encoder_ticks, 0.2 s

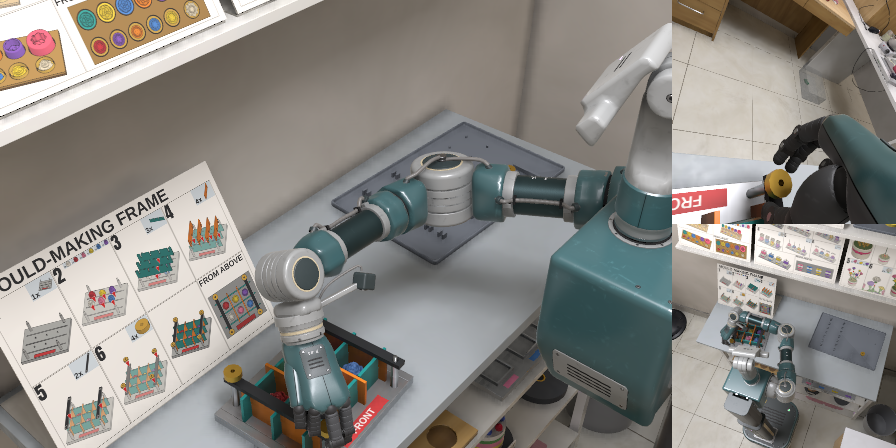R joints 81 -17 -86 74 112 -78 -65, 301 304 92, 1 -1 -100, -89 46 -1, 37, tips 15 21 124, 24 73 125, 7 73 125, -10 40 66, -21 39 60. Torso joints 667. Base. Camera -220 868 1034, 53 -59 -61, -75 -66 -1
2970,1859,1074,2893,3325,1163,1308,37,15,21,124,24,73,125,7,73,125,-10,40,66,-21,39,60,667,0,0,2048

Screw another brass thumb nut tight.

2966,1803,1083,2802,3347,1050,1145,26,15,27,123,23,70,124,7,70,124,-10,40,65,-21,39,59,667,0,0,2048
